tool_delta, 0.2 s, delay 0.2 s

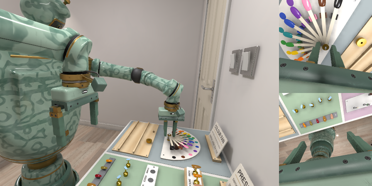R -157 186 353, 0 100 0, -34 0 -94, 110. L 146 332 604, 0 100 0, -100 0 5, 28. Base. Camera 366, 0 23 97, 100 -2 0

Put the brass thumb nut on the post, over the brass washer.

R500500500 L504513480500500479509 B500500500
